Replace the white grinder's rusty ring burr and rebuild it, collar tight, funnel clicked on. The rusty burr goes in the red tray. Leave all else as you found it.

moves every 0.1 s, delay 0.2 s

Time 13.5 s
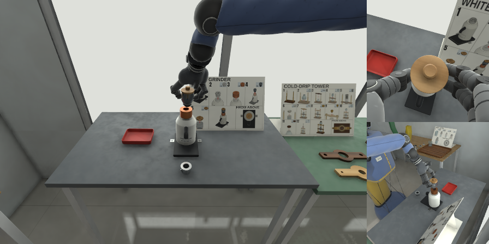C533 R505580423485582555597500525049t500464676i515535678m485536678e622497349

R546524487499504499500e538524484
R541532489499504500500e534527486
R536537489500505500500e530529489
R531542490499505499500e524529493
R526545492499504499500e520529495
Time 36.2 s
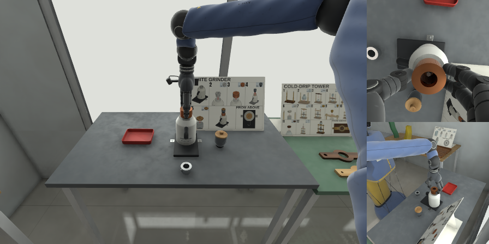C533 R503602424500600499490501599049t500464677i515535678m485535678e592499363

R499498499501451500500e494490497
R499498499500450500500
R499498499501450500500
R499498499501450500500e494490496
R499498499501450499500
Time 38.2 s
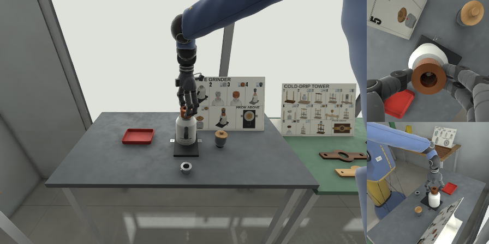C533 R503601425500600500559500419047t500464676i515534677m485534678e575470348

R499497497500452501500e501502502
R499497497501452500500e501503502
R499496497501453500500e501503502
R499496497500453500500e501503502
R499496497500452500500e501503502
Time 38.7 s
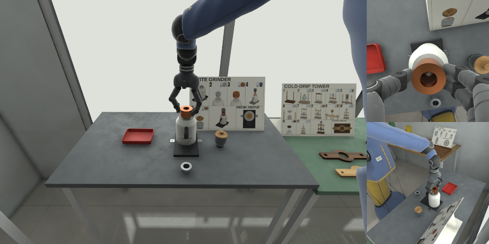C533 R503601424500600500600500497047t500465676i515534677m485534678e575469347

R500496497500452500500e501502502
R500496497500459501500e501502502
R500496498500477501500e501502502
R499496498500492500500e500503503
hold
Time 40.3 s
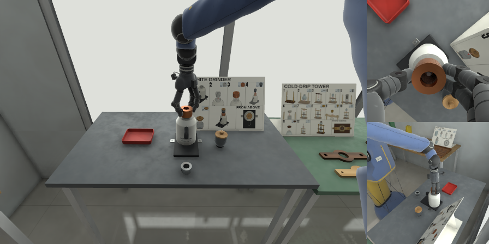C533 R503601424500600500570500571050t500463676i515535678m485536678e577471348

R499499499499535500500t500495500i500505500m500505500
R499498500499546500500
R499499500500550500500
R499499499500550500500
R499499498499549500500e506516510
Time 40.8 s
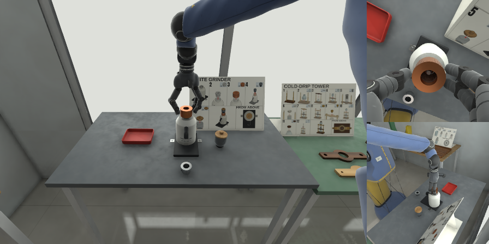C533 R503600424500600500598500519062t500457676i515541678m485541678e584480354

R499499499500549500500
R499499499500550500500
R500499499499550500500e504515508
R500499500499550500500
R499499499500549500500
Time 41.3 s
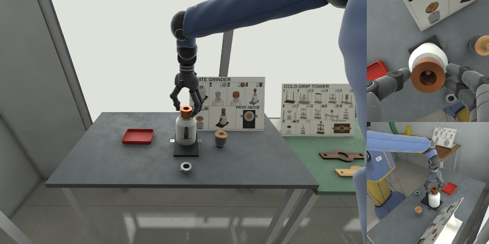C533 R503601424500600500580501440063t500457676i515542678m485542678e588487357

R500498499500549500500
R500498499500550500500e502513507
R500499499499550500500
R499499498499549500500
R499499498499549500500e501512506
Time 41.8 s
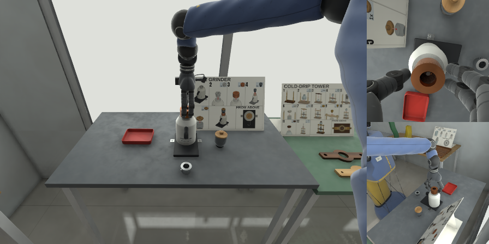C533 R503601425499600500489500401063t500457676i515542678m485542678e591495361

R500499498500550499500
R499498498500550500500
R499499499500549500500e502513506
R500499499499548500500
R499499498499547500500
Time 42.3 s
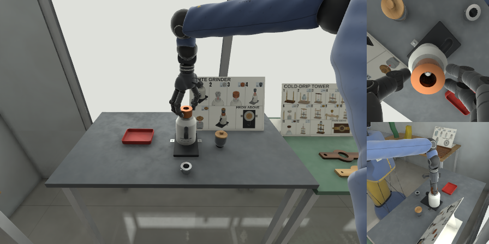C533 R503601424500600500419500442063t500457676i515542678m485542678e593500363

R500499498500545500500e499502501
R500498499500544500500e497493498
R499497498500545500500
R499499498500546500500e501509504
R500500499500546500500e500505502
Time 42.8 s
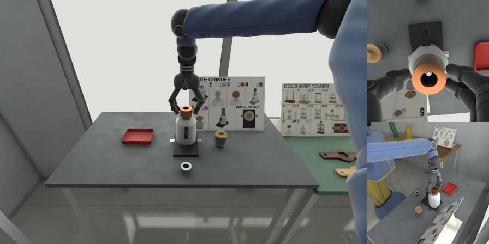C533 R503601424500600500403500524063t500457676i515542678m485542678e593501363

R499498499500545500500e499502501
R498497498500544500500
R499499498500544501500e499500500
R499499499500544501500e498495498
R499498499500535500500
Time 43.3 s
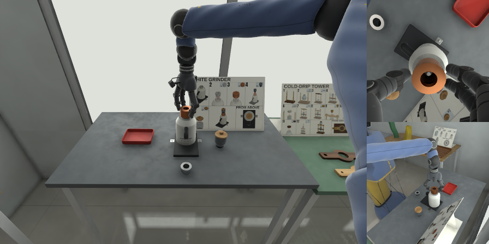C533 R503601424501600500454500589063t500457676i515542678m485542678e593503364

R499499499500518500500
hold
R500498499
hold
R499498498500500500500
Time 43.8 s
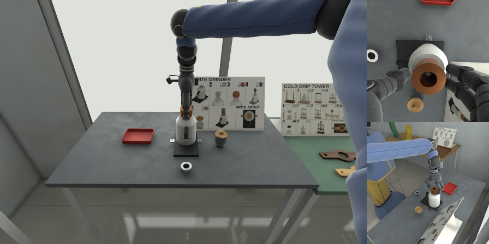C533 R503601424500600500502500600063t500457676i515542678m485542678e593502364

Rt500503500i500497500m500497500
Rt500512500i500489500m500488500e498496499
R499498499500499500500i500488500
Rt500503500i500498500m500498500e497496499
R499499498500497500500t500511497i500493498m500493498
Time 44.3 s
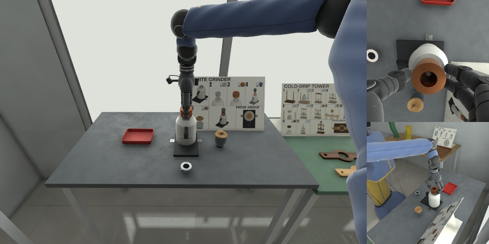C533 R503601424500600500502500600052t500462677i515537678m485536678e593501363

R499499498500490500500t500523492i500484495m500483495
R499498499500481500500t500531488i500476493m500476492
R499498499501468500500e497494498
R499497499501456500500t500532488i500475493m500474492
R499497499500451500500m500475493
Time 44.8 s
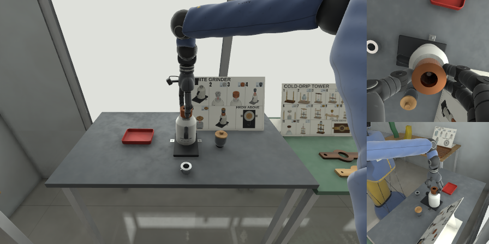C533 R503601424500600500481500598048t500465676i515535677m485535677e592499363

R499497499500450500500t500531489e494490497
R499497499501450500500
R498497499501450500500e493488496
R498497499501450500500
R498497498501450500500e492489495
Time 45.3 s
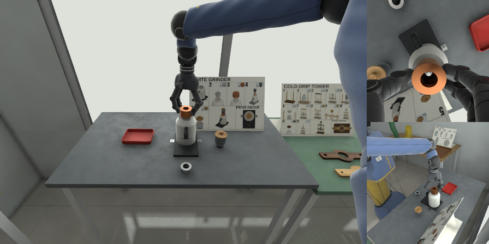C533 R503602424500600500407500536047t500465676i515534677m485535678e590492359

R498497498501450500500
R498497498500450500500e491488495
R498497498500451500500
R498497498501451500500
R498497497501450500500e491488494
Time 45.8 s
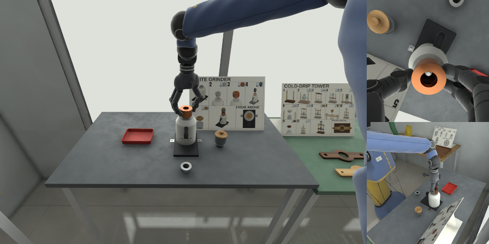C533 R503601424500600499411500454047t500465676i515534677m485534678e587486356

R498498497501450500500
R498498497500450500500e489487494
R498498497500450500500
R498498497501449500500
R498497497501448500500e487486492
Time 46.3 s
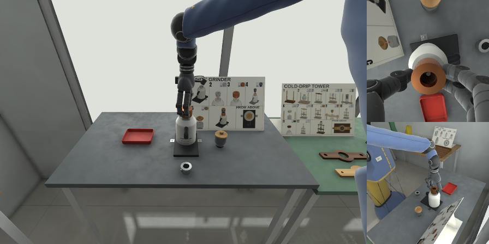C533 R503601425500600500483500401047t500464676i515534677m485534678e582479353

R499497497500448500500
R499497497500448500500
R499497497500450500500
R499497497501452500500e496498499
R499496497501453500500e502503502
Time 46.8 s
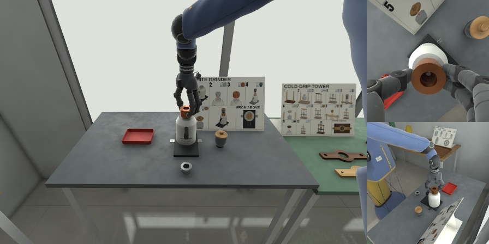C533 R503601425500600500578500437047t500464676i515534677m485534678e574469347

R499496497500452500500e502503502
R499496497500452500500e500502502
R499496497500453500500e500502502
R499496497500453500500e501502502
R500496498500452500500e501503502
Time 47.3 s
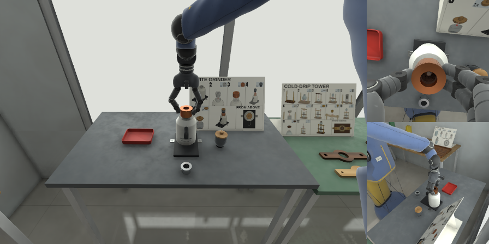C533 R503601424500600500598500521047t500465676i515534677m485534678e574469347

R500498498500457500500e500504502
R499499498500475500500
R499498498500491500500
hold
hold
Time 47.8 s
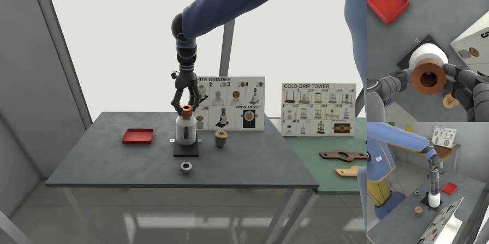C533 R503600424500600500569500572047t500465676i515534677m485534678e575468346

R499490499e506506505
R499481499e511508505
R499474498500501500500e513509505
R497471496e512511506
R484473488500502500500e508516511
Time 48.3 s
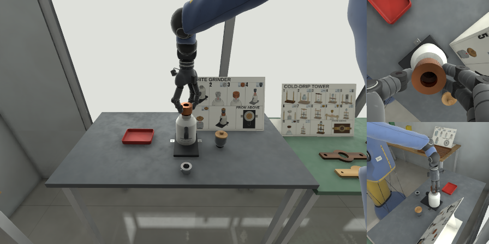C533 R503594424500600500570500572047t500465676i515534677m485534678e579470347

R470480479500504500500e499515513
R461496473499505499500
R458511471499504499500
R459522471500504500500
R462527472500504500500
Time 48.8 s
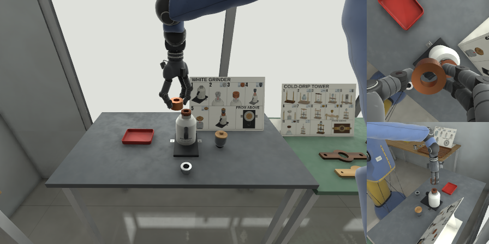C533 R490588415500600500574500568047t500465676i515534677m485534678e579475351

R464531474500504501500
R465534475500504501500
R468537477500504501500
R471540478500504500500
R474542481500504501500e478525516
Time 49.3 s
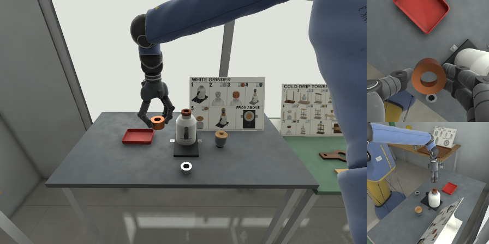C533 R469607400500600500579499561047t500465676i515534677m485534678e566485360

R477545483500504501500
R484546487500504501500
R489545491500504501500
R494537495500503501500
R497526498
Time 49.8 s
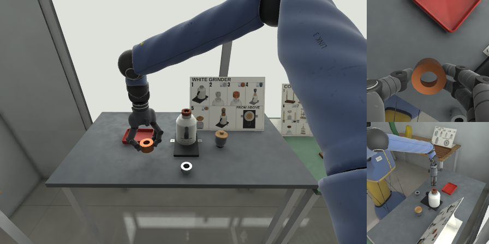C533 R459630393500600500583500556047t500465676i515534677m485534678e557495366

R499515499
R500509499
R500503499
R500500499
hold
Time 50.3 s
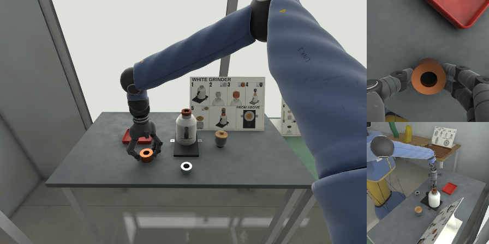C533 R458641392500600500584500554047t500465676i515534677m485534678e554505371

hold
R499500499500501500500t500524492i500482495m500481495
Rt500508498i500494499m500493499
Rt500499500i500501500m500501500
R500498499t500498500i500502500m500502500
R500489499t500497500i500503500m500503500e500493497
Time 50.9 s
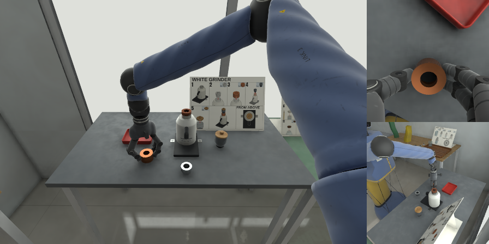C533 R458641392500600500584500554050t500463676i515535678m485535678e554505371

R500478499t500497500i500504500m500504500e502486494
R500464499502499500500t500490500i500510500m500510500e507480491
R502457499504500501500e512477489
R506452503507500502500t500494500
R512452507510500502500t500498500
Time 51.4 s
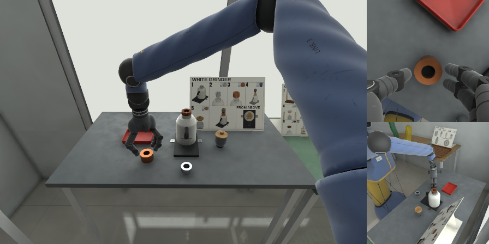C533 R458631392499600502584500554064t500456676i515542678m485542678e556499368

R518454510511501503500m500501500
R522456514511501503500
R526460517510501503500e534480482
R528463518510501502500
R531466520511501502500
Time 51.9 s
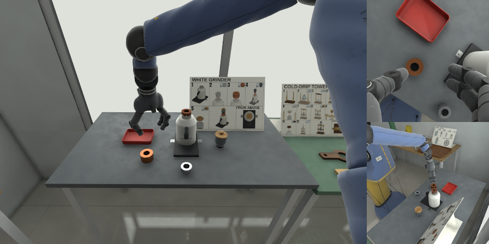C533 R468605400493597522585494552072t500452676i515546678m485546678e574482357

R534470522511501503500
R536474525511501503500
R537478526511500503500e542501486
R538484526511501503500
R538493525511501503500e546521495
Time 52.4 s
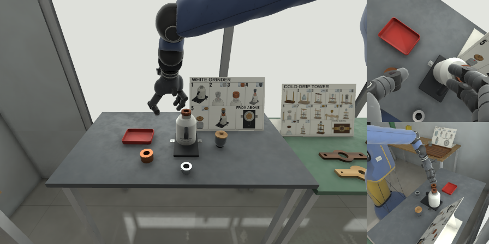C533 R485590412489591539586490550072t500452676i515546678m485546678e592478350

R532507521510501502500e544535504
R524518516509501502500
R512523508506500501500
R502520502504500501500
R499518499
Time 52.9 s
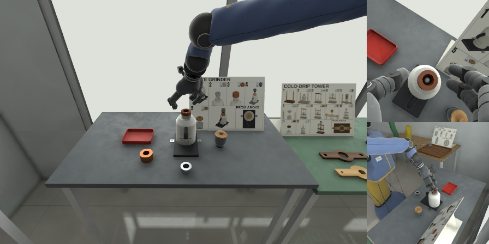C533 R501594425484583554587486547072t500452676i515546678m485546678e614490348

R500516498
R500509498
hold
hold
hold
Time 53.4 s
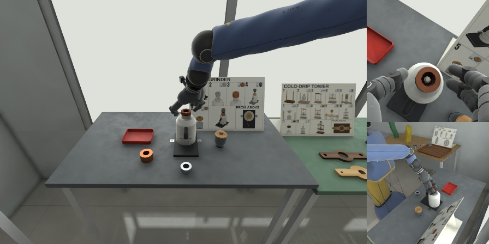C533 R502601425484582556587485547072t500452676i515546678m485546678e614494351

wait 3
R498498499
hold
R499499499
hold
Rt500508500i500492500m500492500
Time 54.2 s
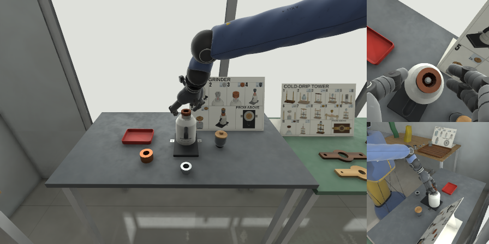C533 R501601425484582556587485547072t500452676i515546678m485546678e614494351

R500498498t500512500i500488500m500488500
Rt500512500i500488500m500488500
Rt500512500i500489500m500488500
Rt500511500i500489500m500489500
R499499499t500503500i500498500m500498500
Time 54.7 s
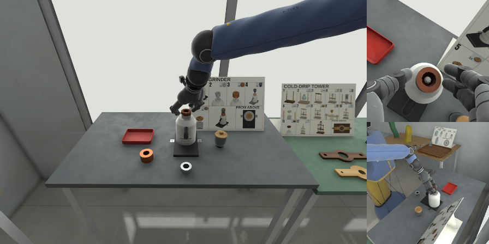C533 R502601425484582556587485547052t500462676i515537678m485537678e614494351

Rt500504498i500498499m500497498
Rt500508497i500497499m500493498
R499495499m500492498
R500488499t500510498i500493499m500489498
R500480499
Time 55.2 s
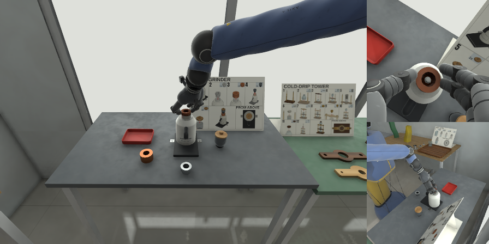C533 R502601425484582555587485547037t500471676i515528677m485532678e614494351

R499476498i500495499m500487497e501490493
R492474498500499499500t500509498m500486497
R479473500500497499500i500498500m500485497
R466483502499496500500i500498500
R456499504500496500500
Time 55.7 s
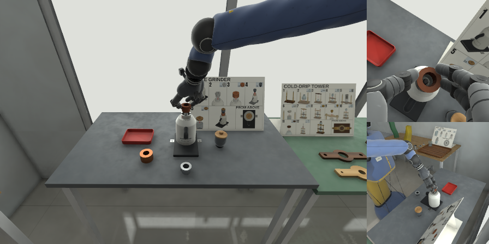C533 R501592425484582556587485547033t500472676i515522676m485533678e614490348

R452514504500495500500e462504520
R452520503500494500500e462507520
R454522502501494500500e464512520
R456525502501495501500e465516520
R457527502501495501500e466518520
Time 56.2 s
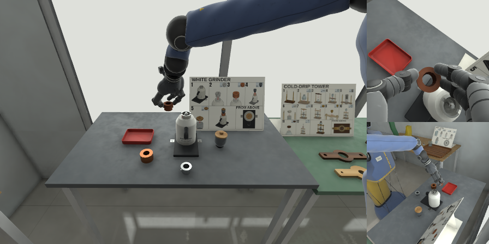C533 R479594427480583553582485555032t500472676i515520676m485532679e596488355

R457529502501494501500e466520519
R458530502500494501500
R459532502500495501500
R462533502501495501500
R465534502501495500500
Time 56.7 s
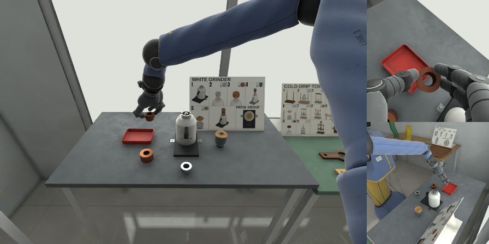C533 R453611429474582550576485563032t500472676i515520676m485532679e572498367

R474531501501496500500
R486525500501497501500
R496516500e498513506
R500506499
hold
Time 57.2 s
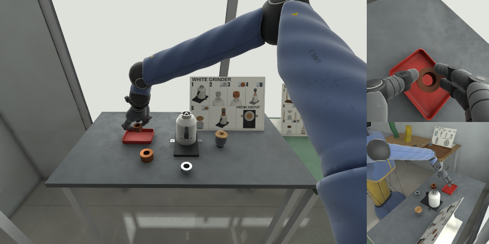C533 R440628430471582549572485568032t500472676i515520676m485532679e562508372

hold
hold
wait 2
R500499499
hold
hold
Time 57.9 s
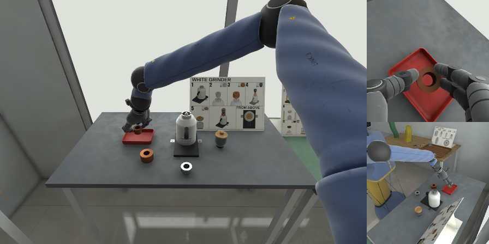C533 R440629430470582549572485568032t500472676i515520676m485532679e562509372

R500498499
hold
R500499499
R499507499
R499515499
R499516499
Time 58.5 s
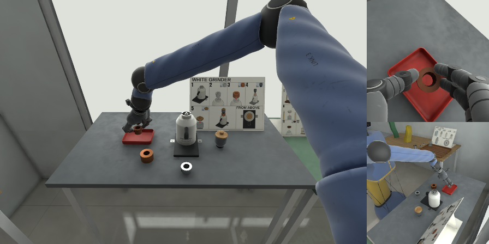C533 R440630430470582549572485568032t500472676i515520676m485532679e562509372

R500513498
R500509498
R500506499
R499502499
hold
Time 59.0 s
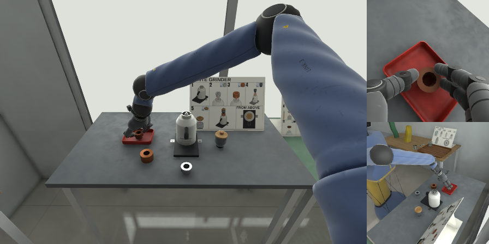C533 R440637430470582549572485568032t500472676i515520676m485532679e561514374

hold
hold
R500498499
hold
R499499499
hold
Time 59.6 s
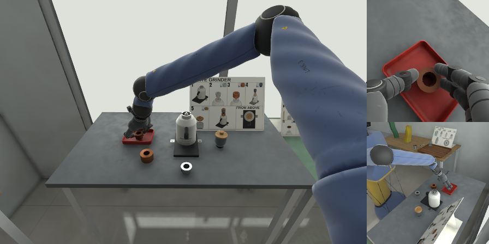C533 R440638430470582549572485568032t500472676i515520676m485532679e561514374

R500498499
hold
hold
hold
R499500499t500507498m500489497
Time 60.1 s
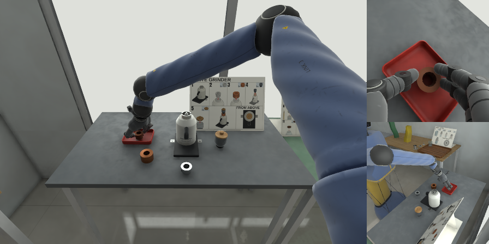C533 R440638430470582549572485568032t500472676i515520676m485532679e561514374

R499501499t500502500m500497500
Rt500499500i500501500m500501500
R499498499t500498500i500503500m500502500
R499489499t500497500i500504500m500503500
R500475498499501501500t500496500i500506501m500504500
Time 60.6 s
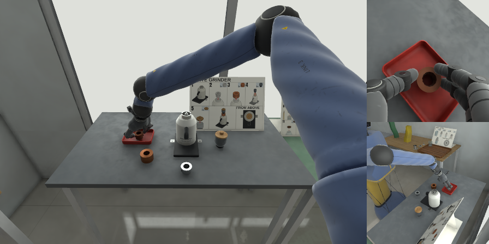C533 R440638430470582549572485568034t500471677i515520676m485534679e561514374

R503461495494509503500t500487500i500518502m500512500
R509454491489518506500t500487500i500519502m500510500
R519458482485524508500m500506499e519484492
R529467473483528509500i500508500m500501499e526487492
R536478467483530508500
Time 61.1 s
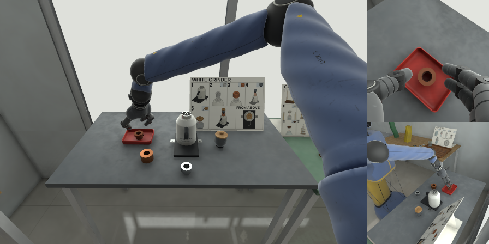C533 R444620426473586544586501551063t500457677i515540678m485544679e568506371

R538487465483530507500
R539495464483531506500
R540500463484532505500e528504496
R540504463484532503500e526505496
R540506463485532502500e526507496
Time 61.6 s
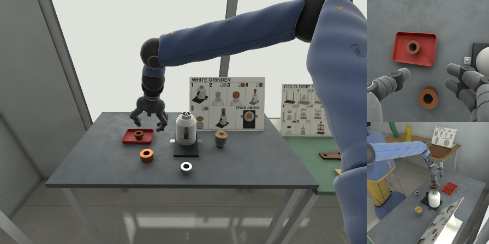C533 R465614408481594530597521494066t500456677i515543678m485544678e585504367

R540510464485533501500e525510497
R540512464486533500500e525511497
R539514464487533499500e521502494
R538516465488533499500e518495491
R536519467488533498500e517502494
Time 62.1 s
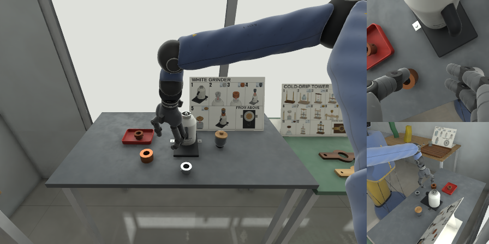C533 R487620388491599514574516435066t500455677i515543678m485544678e598507364

R533521469489531497500
R524521477491525496500
R515518486494518497500
R507511492497509498500
hold
